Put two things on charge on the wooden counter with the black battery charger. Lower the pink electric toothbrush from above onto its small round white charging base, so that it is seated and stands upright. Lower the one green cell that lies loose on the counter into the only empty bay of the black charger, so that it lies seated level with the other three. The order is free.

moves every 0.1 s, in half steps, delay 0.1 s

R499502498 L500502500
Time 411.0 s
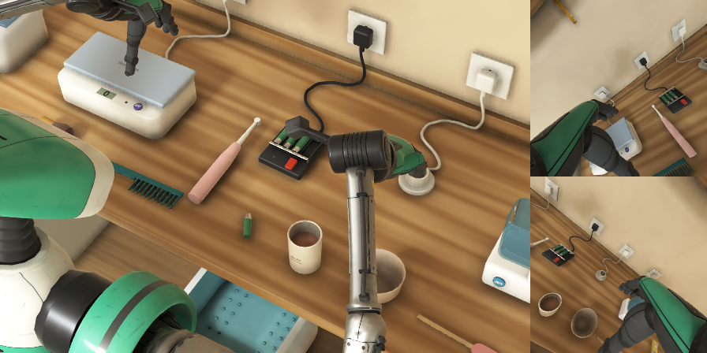C550 R529752452500600500551501586096t515488623i521606624m504606625r487607622l472604602e512740354 L440744527500600501448501415096t515512623i521394624m504394625r487393622l472396602e349733514

Rm500498500
Ri498500500m500481499r500489501l500498501
Ri496500500m500456485r500458494l502476507
Ri495500500m502444462r502436467l506446496
Ri496500500m502457456r503447447l507438468 L499502498
Rm502480467r502475452l504460454
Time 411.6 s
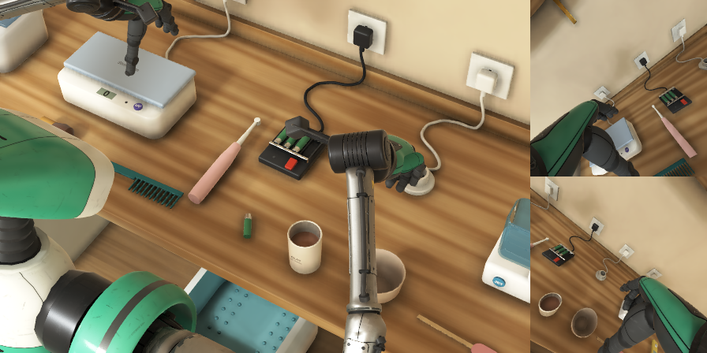C550 R529752452500600500552501586077t515488623i517605624m505554601r488552605l476565606e512740354 L440745527500600500448501415096t515512623i521394624m504394625r487393622l472396602e349733514

hold
Rm500498493l501500485
Ri500497501m500500495r500500498l501500494
Rt500506501i500489501l501500496 L484502494
Rt500511502i500484500 L462502482
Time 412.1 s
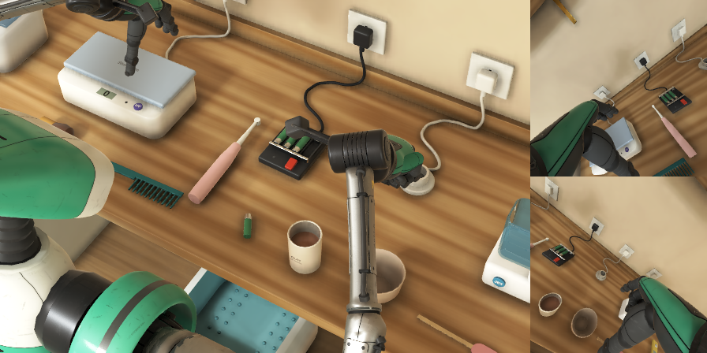C550 R529752452500600500551501586071t515488623i515604624m506543575r490540567l479539562e512740354 L440745527500600501448501415096t515512623i521394624m504394625r487393622l472396602e349733514

Rt500512501i500486496 L436502470
Rt500511500i500488489 L415502460
Rt500510494i501488484 L420502461
Rt500511487i501489487 L441502471
Rt500512483i500495493 L466502484
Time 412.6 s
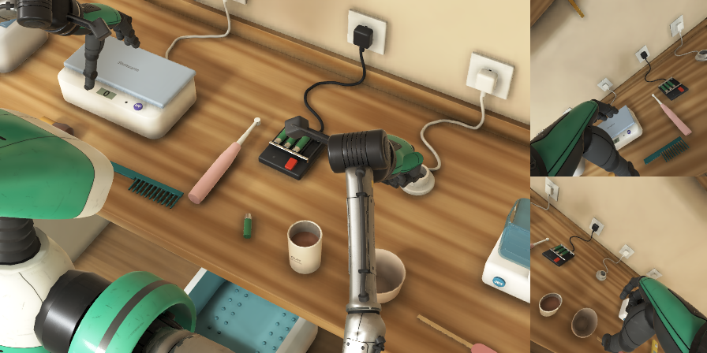C550 R529752452500600500551501586037t516508620i516577610m506543574r490540567l479539560e512740354 L421744518501600501448502414096t515512623i521394624m504394625r487393622l472396602e333736512

Rt501510487i500498498
Rt499503498i500497499r500500499
Rt500505502i502490497m500500499r500500498l500500499
Rt500501498i500498500m500500501r500500499l501500500
Rl501500500
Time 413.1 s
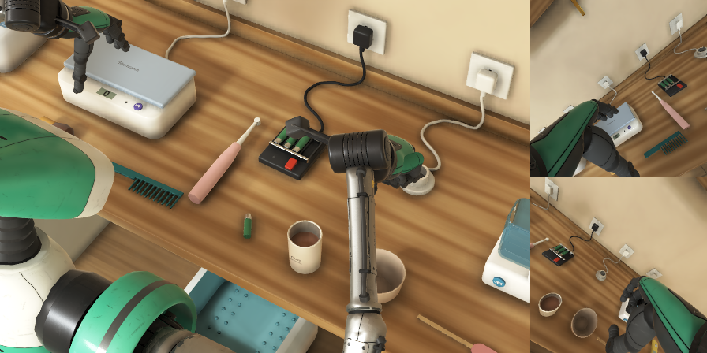C550 R529752452500600500551501586024t515517611i517570606m506543574r490540565l479539559e512740354 L420745518500600501448501415096t515512623i521394624m504394625r487393622l472396602e331737512

Rm500500501r500500501l500500501
R499504498t500502499 L499504498
Rt501502500
Rt500502500
hold
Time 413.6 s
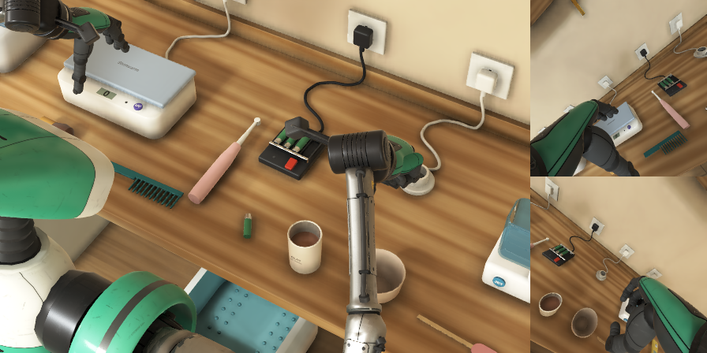C550 R529752452500600500551501586023t516520606i516573608m506543575r490540566l478539560e512741354 L420745518500600501448501414096t515512623i521394624m504394625r487393622l472396602e331737512

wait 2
R501506497501502502500
R502508496500504504500
R505514497501506509500 L500502500
R505520497504508514500e501510497
R505526497506510520500e503522498
R503530498506512524500e504526500
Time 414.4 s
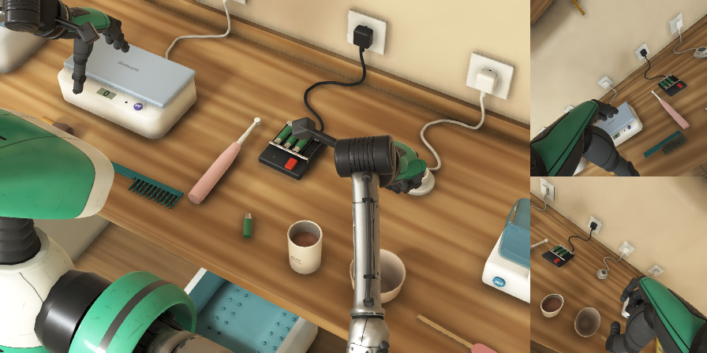C550 R530754451493600501555503584023t516520606i516573608m506543575r490540566l478539560e512744354 L420745518500600501448501414096t515512623i521394624m504394625r487393622l472396602e331737512

R501538502504512528500e507530503
R497542507505512533500e509534511
R490546514504514536500e513544513 Le497488495
R481548522503512538500e512544523
R470550531500510540500e515542533
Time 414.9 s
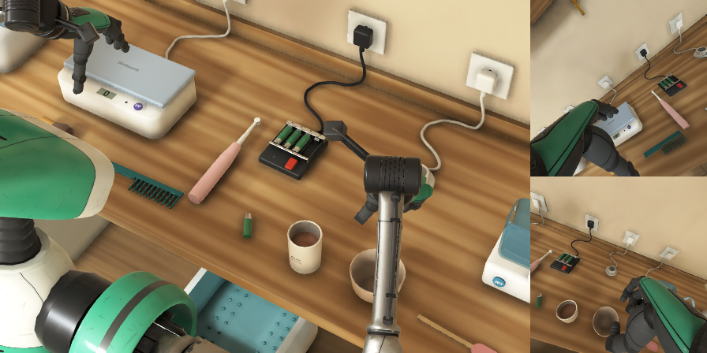C550 R528763453467594508562515577023t516520606i516573608m506543575r490540566l478539560e515755356 L420745518500600501448501414096t515512623i521394624m504394625r487393622l472396602e331736512

R458552542497508543500e517548544
R445546555496504541500e518548557
R431540563492500539500e518546572
R419536569487498535500e517536585
R406530572482494531500e514524596
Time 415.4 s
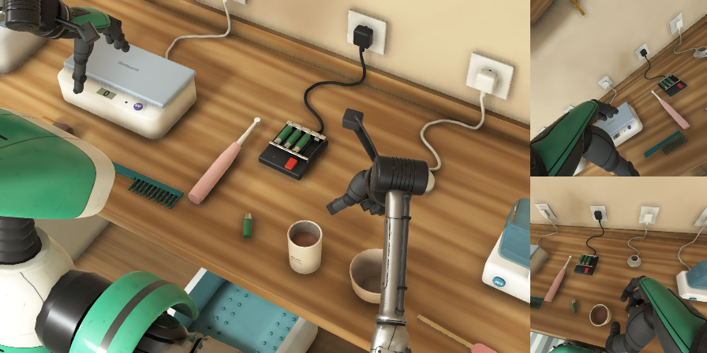C550 R513775467433574507555543572023t516520606i516573608m506543575r490540566l478539560e520768373 L420745518500600501448501414096t515512623i521394624m504394625r487393622l472396602e331736511

R396522572477492524500e511508602
R387520568473492517500e506494605
R384516560469492508500e500478607
R386514552468492499500e495462606
R391516542467492490500e488448603
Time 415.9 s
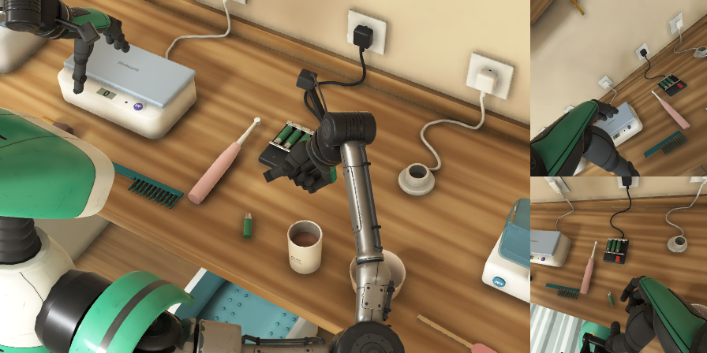C550 R487779483422562488542565564023t516520606i516573608m506543575r490540566l478539560e521768394 L420745518500600501448501414096t515512623i521394624m504394625r487393622l472396602e331736511

R399518532466496481500e479438597
R413520523467500471500e472426589
R429522515470504465500e466420579
R449524509471508459500e459416569
R468520506475512454500e453412559
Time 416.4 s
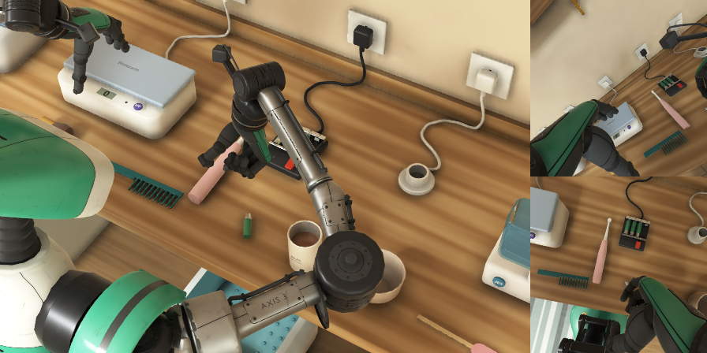C550 R463784490435568466554572543023t516520606i516573608m506543575r490540566l478539560e516752419 L420745518500600501448501414096t515512623i521394624m504394625r487393622l472396602e331736511

R487518501480516451500e451414546
R503514501486518449500e448416538
R517508501491520449500e446420528
R527500501494520449500e443424522
R533494500496520453500e446434516
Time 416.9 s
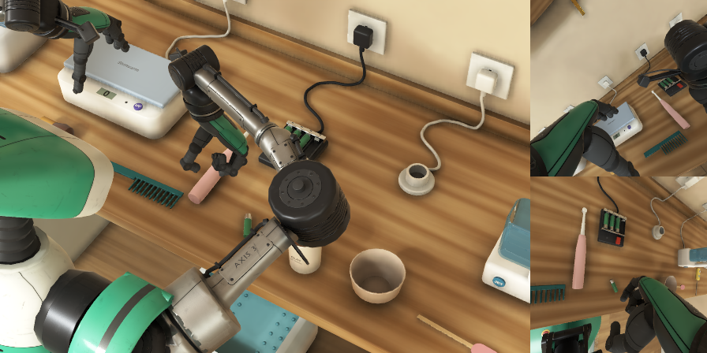C550 R462788491463584461585547522023t516520606i516573608m506543575r490540566l478539560e503731431 L420745518500600501448501414096t515512623i521394624m504394625r487393622l472396602e331735511

R536488501499520458500e452442507
R536484501501520461500e454448503
R534484497502518466500e459456503
R529482498503514472500e464462499
R523484499505510478500e475472497
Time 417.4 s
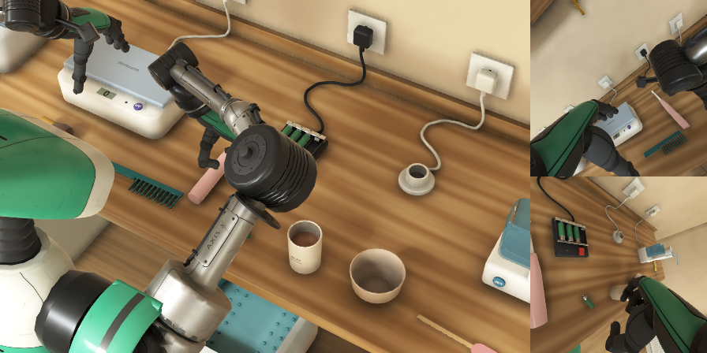C550 R473785491490593464599512505023t516520606i516573608m506543575r490540566l478539560e491717433 L420745518500600501448501415096t515512623i521394624m504394625r487393622l472396602e331736511

R516490499502508484500e482482498
R509496499501504490500
hold
hold
R500506500
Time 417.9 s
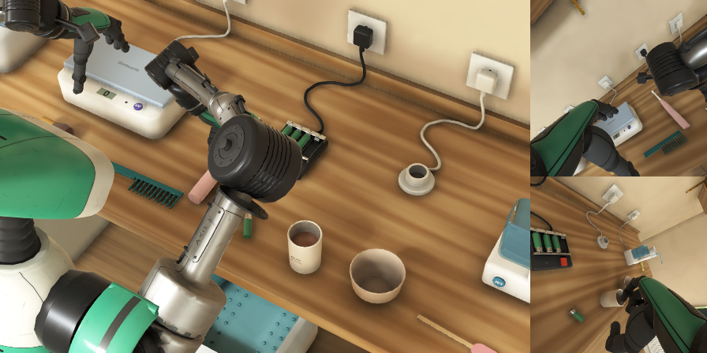C550 R477782491500594466600500499023t516520606i516573608m506543575r490540566l478539560e486713433 L420745518500600501448501414096t515512623i521394624m504394625r487393622l472396602e331736511

R500526500
R500552500
R501580502
R501592502e504530521
R500578500501500502500e500524519
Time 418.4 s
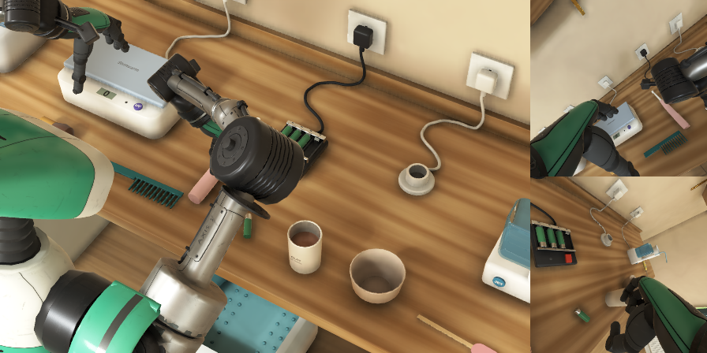C550 R477792491500594466600500499023t516520606i516573608m506543575r490540566l478539560e487717436 L420745518500600501448501414096t515512623i521394624m504394625r487393622l472396602e331736511

R500552500
R499526498
hold
R500502500
hold
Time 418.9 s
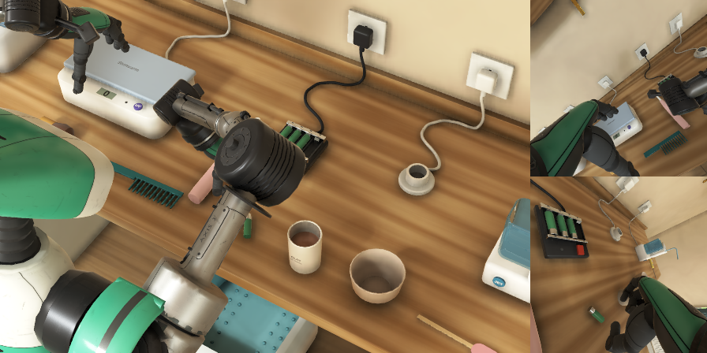C550 R477804491499594466600500499023t516520606i516573608m506543575r490540566l478539560e488722439 L420745518500600501448501415096t515512623i521394624m504394625r487393622l472396602e331736511

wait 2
R500510500e516518499 L500508500e512516507
R500526500498500501500e545570504 L502526503498500501500e531554525
R503548501e568620509 L503546505e549590540
R506558501e568642509 L506556506e558604541
R506552501e546610508 L502552503e547586532
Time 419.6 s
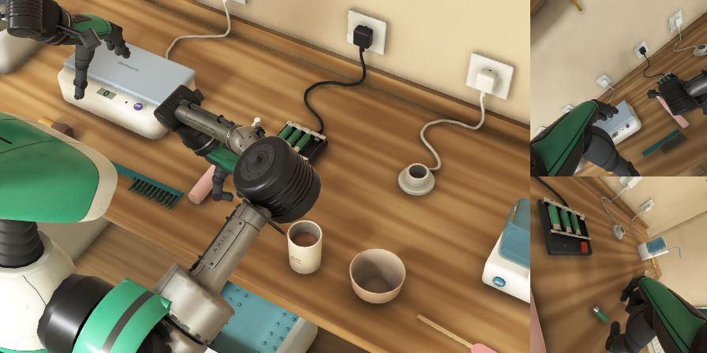C550 R476809491499594465600501499023t516520606i516573608m506543575r490540566l478539560e495736441 L420750518500600500448500414096t515512623i521394624m504394625r487393622l472396602e335746516

R501534497e523560506 L498536497e527552520
R495516496e510528505 L493518490503500501500e516524514
R496500498502500499500e504506502 L495500492
Re501492497
hold
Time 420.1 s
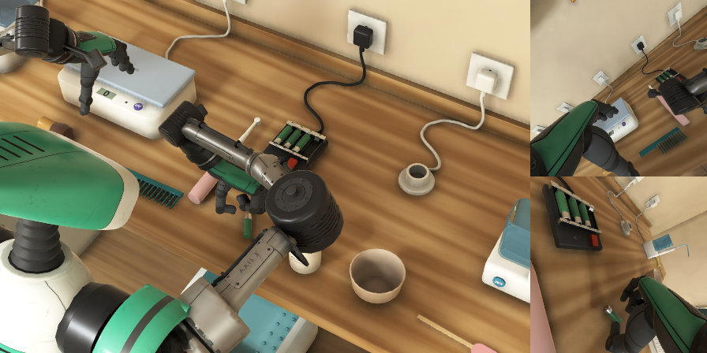C550 R477817491499594466600501499023t516520606i516573608m506543575r490540566l478539560e503753442 L420757518500600500448500414096t515512623i521394624m504394625r487393622l472396602e342761521

hold
R499506498
Rt501503500i501496500
R500506500t501504500i501495500e497492499 L500504500
R499508498t501504500e494484499
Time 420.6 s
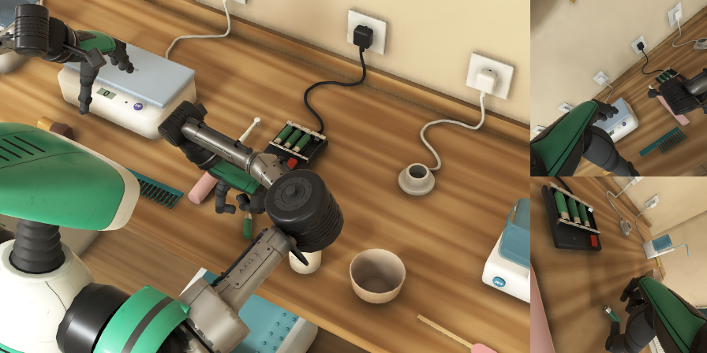C550 R477816491499594466600501499023t516520606i517572608m506543575r490540566l478539560e503752442 L420757518500600500448500414096t515512623i521394624m504394625r487393622l472396602e342761521

R499510498t500504500e491482501
R499512498i500499500e493484500
R500512500499500498500t500499500i500498500m500500499l501500499e491484501
R499514498t500498500i500499500l501500500e491488504
R500512500t500500499i500499500e494486499
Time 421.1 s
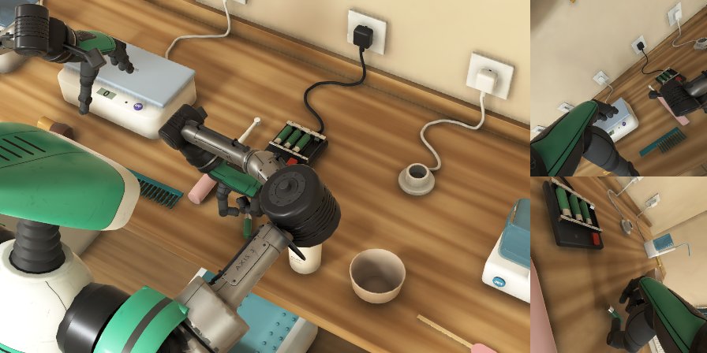C550 R477819491499594466600500499015t517526606i517568608m506543574r490540566l478539560e501749443 L420757518500600500448500414096t515512623i521394624m504394625r487393622l472396602e342761521

R499512498t500504499i500496499m500500499r500501498l500500499e494486502
R500512500t500501500i499500500m500500501r500501500l500500499e493484497
R499512498t500501501m500500501l500499500e491486501
R499512498r500500501l500500501e489486502
R500512500i500501500e489486502
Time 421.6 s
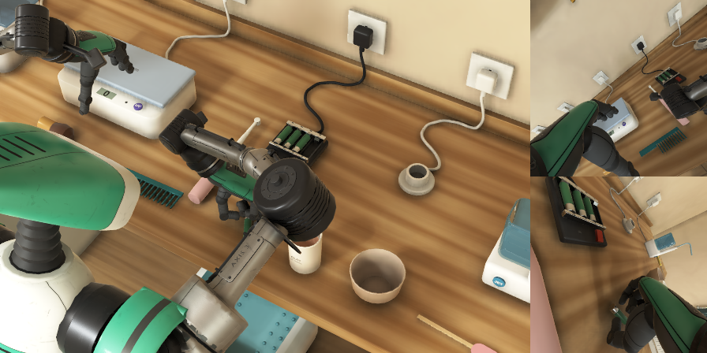C550 R477821490500594465600500499014t517526606i517566608m506543574r490541566l479539559e499747443 L420757518500600500448500414096t515512623i521394624m504394625r487393622l472396602e342761521

R500514500
R500512500
R499510498
R500510500
R500502500
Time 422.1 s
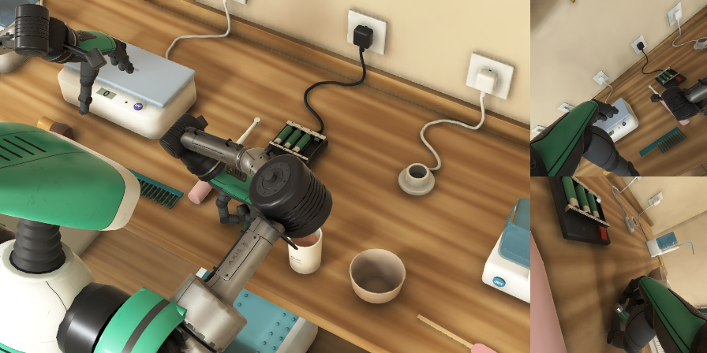C550 R477824490500594465600500499014t517527607i517567607m506543574r490541566l478539560e498746444 L420757518500600500448500414096t515512623i521394624m504394625r487393622l472396602e342761521

hold
hold
hold
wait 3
Rt501503500i500498501
Rt501505500i501495501
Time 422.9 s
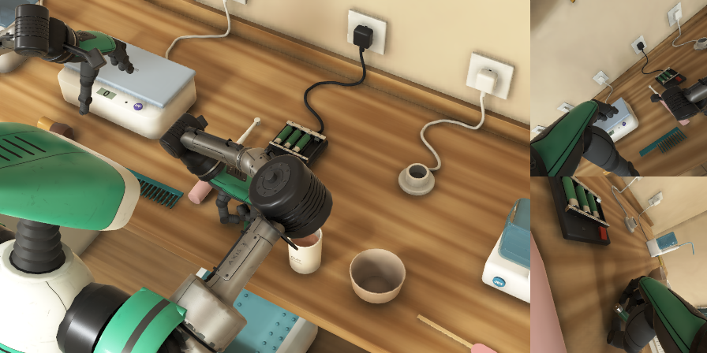C550 R477824490500594465600500499014t517527607i517567607m506543574r490541566l478539560e498746444 L420757518500600500448500414096t515512623i521394624m504394625r487393622l472396602e342761521

hold
Ri500495500
Ri500494500
Rt499501500
Rt500502500i501495500
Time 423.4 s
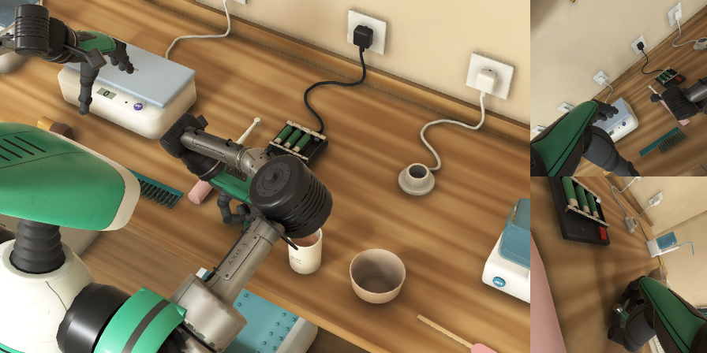C550 R477823490500594465600500499005t518532607i518561608m506543574r490541566l478539560e498746444 L420757518500600500448500414096t515512623i521394624m504394625r487393622l472396602e342761521

Rt500503500i501495500
Rt500504500i500497500
Rt500501498i500498498m500500499r500500499l500500499
Rt501504497i501495497m500500497r500500497l501500497
Rt501506495i502493495
Rt501504498i501495498m500500497r500500497
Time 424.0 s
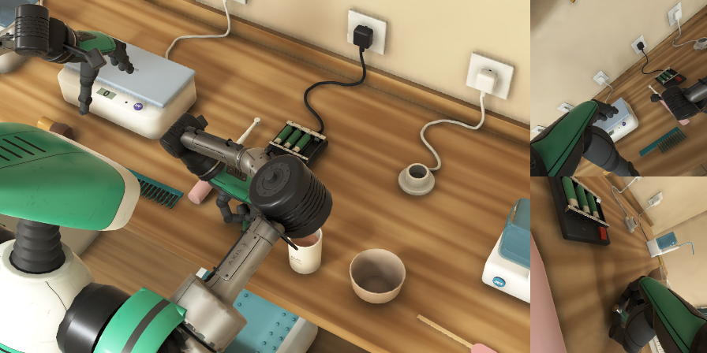C550 R477824490500594465600500499003t517533606i518558607m506543573r490541565l478539559e498746444 L420757518500600500448500414096t515512623i521394624m504394625r487393622l472396602e342761521

Rt500502499i500496498m500500497r500500497l501501497
Rt500501500i500497499m500500497
Rm500500497r500500497
Rm500500497r500500497l500500498
R500500500m500500497r500501498
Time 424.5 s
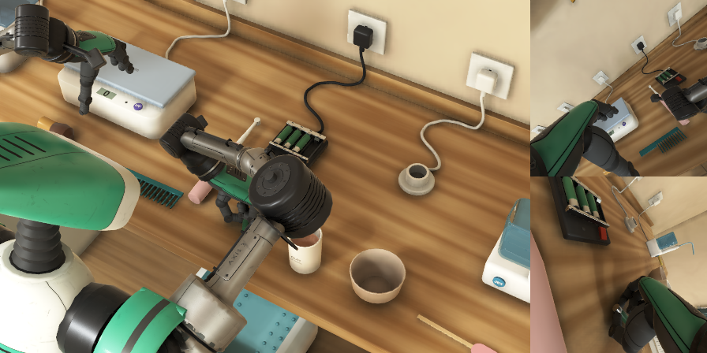C550 R477823490500594465600500499002t518534606i519558608m506543569r490540561l479540555e498746444 L420757518500600500448500414096t515512623i521394624m504394625r487393622l472396602e342761521

R500484500501492502500
R502466503502480503500m500501499r500501499l500501499e499460477
R508458509504464507500e499444465
R513464516505448508500
R518472524507440510500r500501499
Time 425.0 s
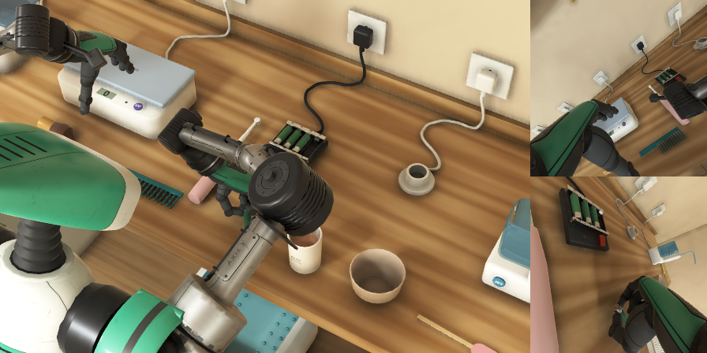C550 R478818492502594467599503513002t518534606i519558608m506544566r490541559l479541553e498740440 L420757518500600500448500414096t515512623i521394624m504394625r487393622l472396602e342761521

R520478527507440510500t500502499i501496498m500500499
R522482531507440510500t500503498i501495497m500500498r499501498l500501499
R522484531507440510500t500504498i501494497m500501498
R525488531505440511500t500505497i501494496l500501499
R525490531505440511500i501493496r500501499l500500499
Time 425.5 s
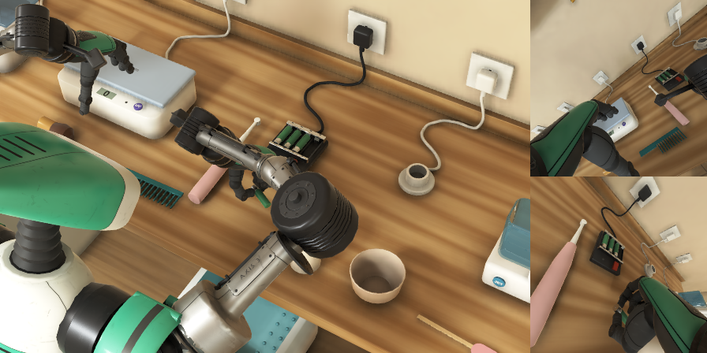C550 R484811500509597476574510567002t518534606i519558608m506545564r490542557l478542552e509740426 L420757518500600500448500414096t515512623i521394624m504394625r487393622l472396602e342761521

R526492533505440511500m500500499
R526492533507438510500t500507497i502491496
R526494533505438511500
R526494533505440511500e523524469
R526496533505440511500e516522480
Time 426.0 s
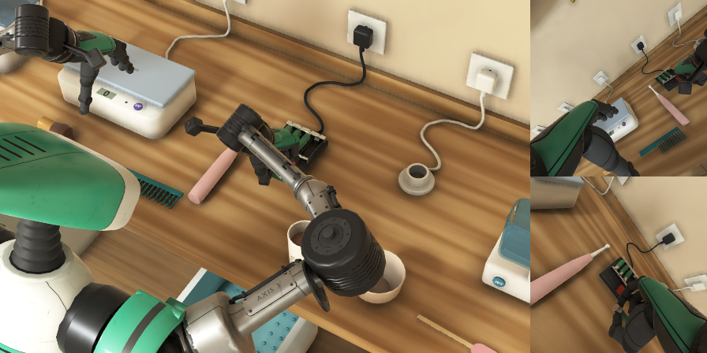C550 R489809508511598484531512594002t518534606i520557608m506545563r490543556l478542551e516746417 L420757518500600500448500414096t515512623i521394624m504394625r487393622l472396602e342761521

R526496533505440511500
R526498533503440512500
R527498535503438512500
R526500533504438509500
R526500533504438509500
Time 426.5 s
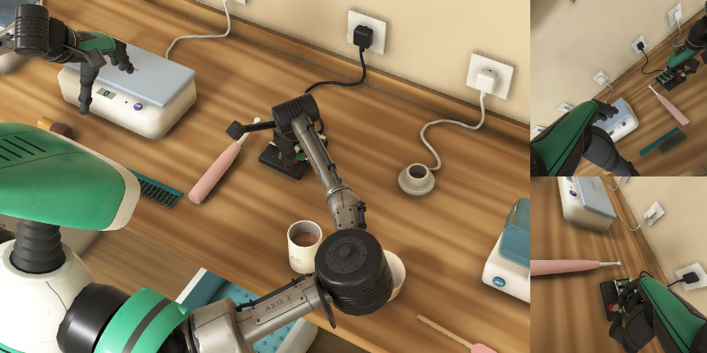C550 R497807519507600493471509595002t518534606i520557608m506545563r490543556l478542551e519757418 L420757518500600500448500414096t515512623i521394624m504394625r487393622l472396602e342761521

R526500533504438509500
R526504533504440509500
R522510531503444508500e466522569
R519514526502450506500
R514518517502462503500
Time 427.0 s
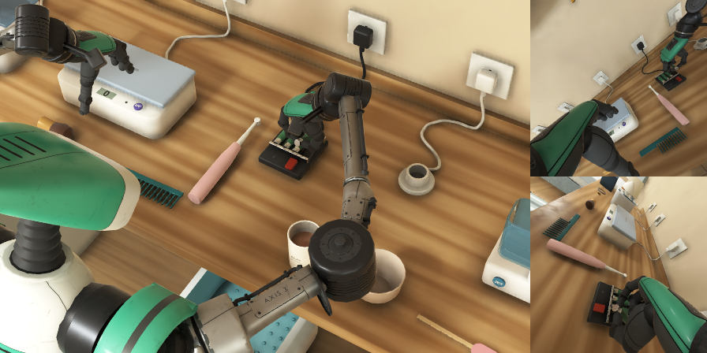C550 R503808527501600497429503571002t518534606i520557608m506545563r490543556l478542551e515764430 L420757518500600500448500414096t515512623i521394624m504394625r487393622l472396602e342761521

R507524507502474503500
R502518503
Rt501504498i500494496
Rt500502499i499496497
Rm500500501r500499501l501500501
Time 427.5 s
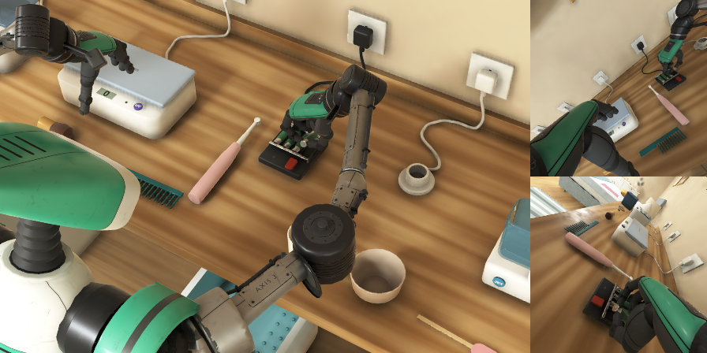C550 R504811529499600499417500555002t518534606i520557608m506545563r490543556l478542551e509768439 L420757518500600500448500414096t515512623i521394624m504394625r487393622l472396602e342761521

Rm500500502
R501504497
R501506497
R498508497
R496510498
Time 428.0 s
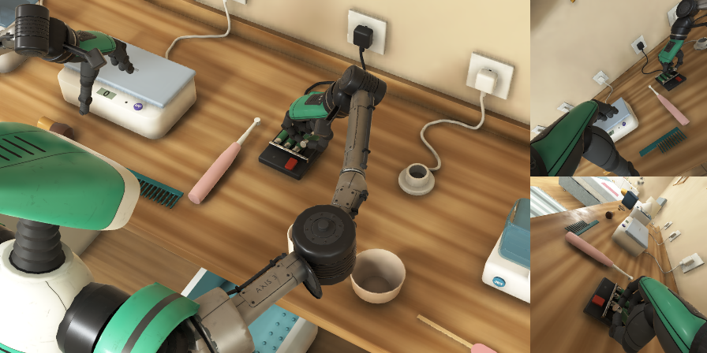C550 R505812529499600499417500555002t518534606i518558608m506545564r490542557l478542552e510768438 L420757518500600500448500414096t515512623i521394624m504394625r487393622l472396602e342761521

R498512497
R499512498
R499510498
R497510499
R500512500
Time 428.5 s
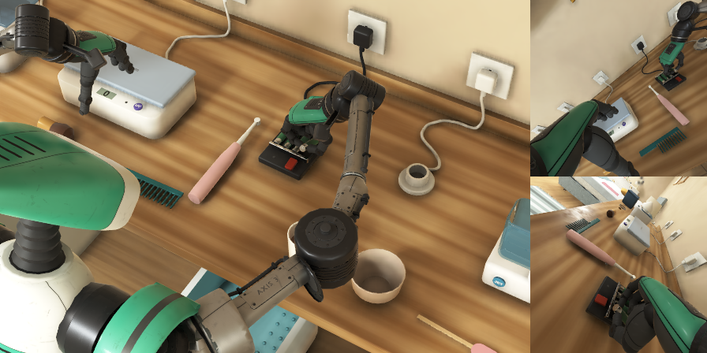C550 R504814528499600499417500555002t518534606i518558608m506545564r490542557l478542552e511769437 L420757518500600500448500414096t515512623i521394624m504394625r487393622l472396602e342761521

R500512500500502500500
R501512502
R502510503
R502510503
R502510503
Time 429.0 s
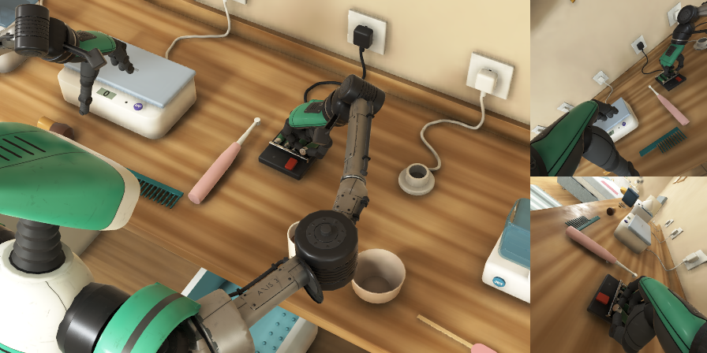C550 R504817529499600499417500556002t518534606i518558608m506545564r490542557l478542552e510771438 L420757518500600500448500414096t515512623i521394624m504394625r487393622l472396602e342761521

R501510502
R500502500t500503499i501494497
hold
Rt500504499m500500499r500501499
Rl500500499
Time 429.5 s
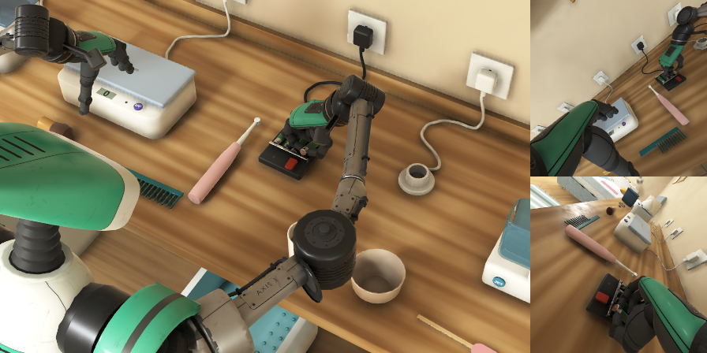C550 R504817529499600499417500556003t518534606i518557608m506545564r490542557l478542552e510771438 L420757518500600500448500414096t515512623i521394624m504394625r487393622l472396602e342761521

hold
hold
Rm500500499
Rt500502499i500497498
Rt500499500i500501500m500500501
R502500499m500500501
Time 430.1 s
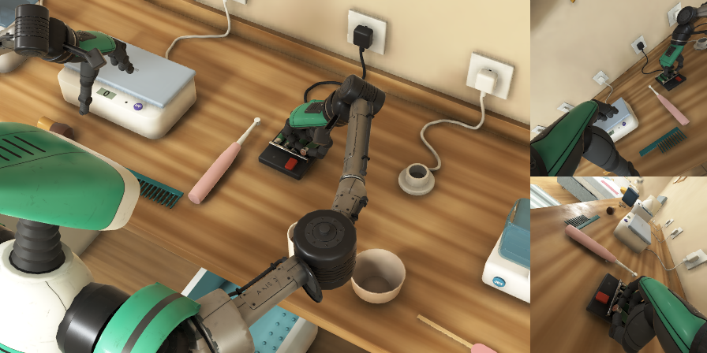C550 R504817529499600499417500556003t518533607i518557608m506545563r490543556l478542551e510771438 L420757518500600500448500414096t515512623i521394624m504394625r487393622l472396602e342761521

Rt500498500i500502500
Rt500497500i500502500
Ri500502500
Rt500499500i500503500m500499502r500499502l500499501
Rt500501500m500499505r500498503l500499504
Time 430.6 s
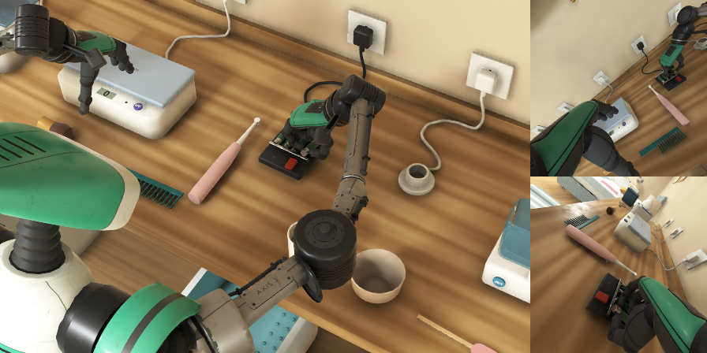C550 R505817529499600499417500556008t518530607i518560608m506545564r490543556l478542551e510771438 L420757518500600500448500414096t515512623i521394624m504394625r487393622l472396602e342761521

Rt499500500i499503500m500500506r500497505l500499503
Rt500499500m500500506
R497500499t500499500r500499503l500500502
R495496496i500502500r500500502
R496494493
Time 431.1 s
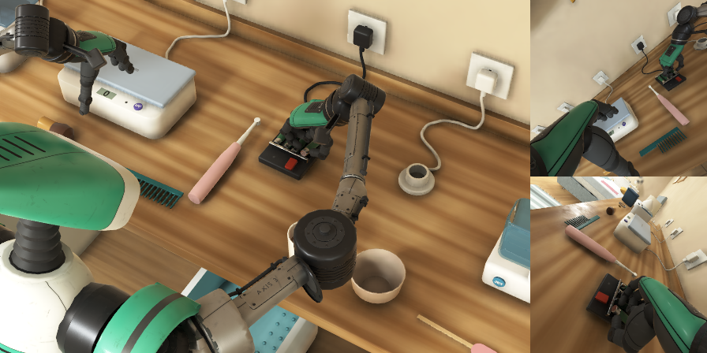C550 R504816529499600499417500556010t518530607i518564608m506544571r490540562l478540555e510771438 L420757518500600500448500414096t515512623i521394624m504394625r487393622l472396602e342761521

R497492492m500500501r500500502l501500502
R496492493i500499500m500500502r500500502
R496492493i500499500r500500502
R496494493t500505500i500495500m500500502r500500502l501499503
R495496492t500502499i500499499
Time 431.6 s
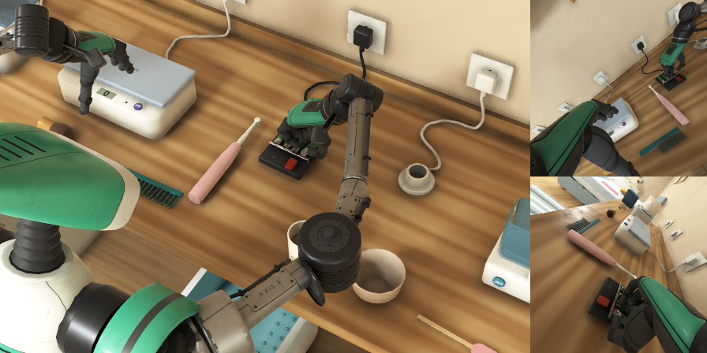C550 R503814527499600499417500556009t518530607i518564608m506544573r490540565l479540558e512770435 L420757518500600500448500414096t515512623i521394624m504394625r487393622l472396602e342761521

R492496491t500505498i500497498m500500499r500500499l500499500
R493496490t500502500i500498500m500500501r500500501l500499501
R495498492t500500499i500498500m500499500r500501500l500499500
Rt500502499i500496499m500500498r500501498l500500499
Rt500498500i500500501m500500501r500500501l500501500
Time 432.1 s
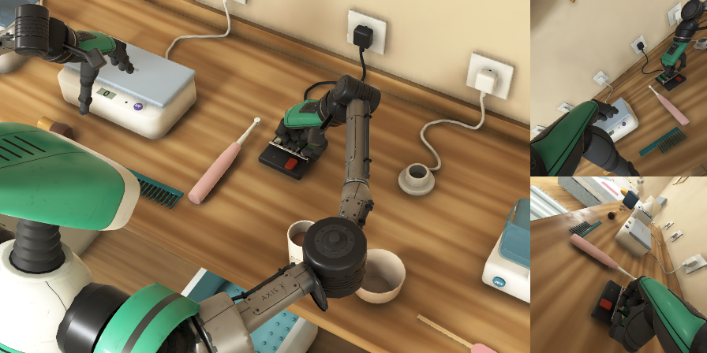C550 R502813525499600499417500556003t518534606i518561607m506543574r490540566l479539559e513769433 L420757518500600500448500414096t515512623i521394624m504394625r487393622l472396602e342761521

Rt500502500i500498500m500500499r500500499l500501499
Rt500500501i500499501m500500502r500500502l500500501
Rt500503501i501495500r500500501
Rt500503501
Rt500504500i501495500
Rt500503500i500495500
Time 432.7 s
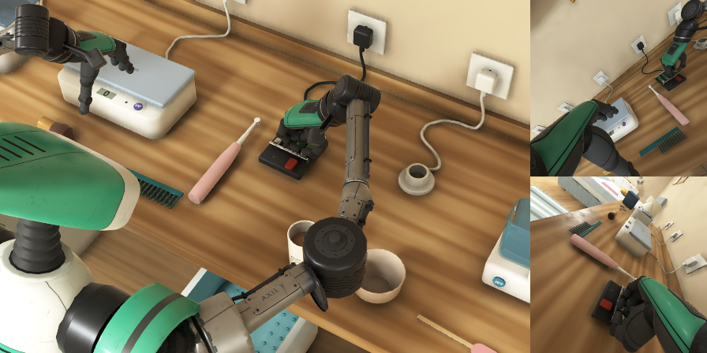C550 R502813525499600499417500556000t518537606i519555608m506543574r490540566l478539559e513769433 L420757518500600500448500414096t515512623i521394624m504394625r487393622l472396602e342761521

hold
Rt500502500
Rt500503500
R501502502t500504500
R503506505t500500499
R504508507t500502498i501496498m500500498r500500498l501500499
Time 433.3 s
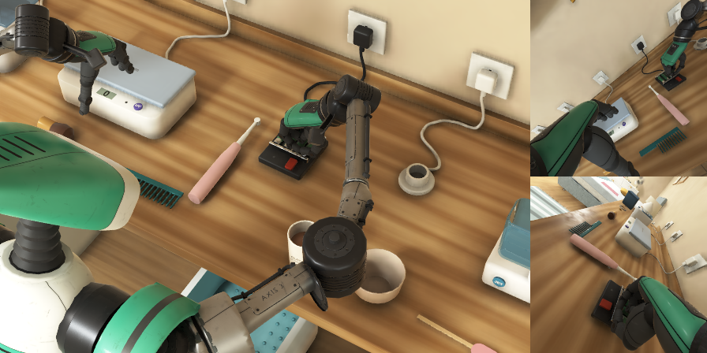C550 R502813526499600499417500556000t518540607i519552608m506543574r490540566l478539559e513769433 L420757518500600500448500414096t515512623i521394624m504394625r487393622l472396602e342761521

R504508507m500500497r500500497l501500497
R504508507m500500497
R504510507m500500497r500500497
R507512507t501504498i501496497m500500497l500501498
R506514506t501507497i501493496m500500497r500500497
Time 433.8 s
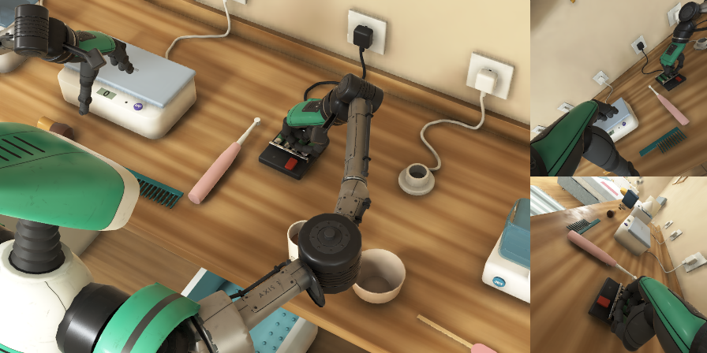C550 R503814528499600499417500556000t518540606i520551607m506543570r490540563l479539557e512770436 L420757517500600500448500414096t515512623i521394624m504394625r487393622l472396602e342761521

R506516506m500500497r500500497l500500498
R500500500t501508497m500500497l500501498
Ri501493496m500500497r500500497l500501498
Rt501508496m500500497l500501498
Rr500501498l500501498
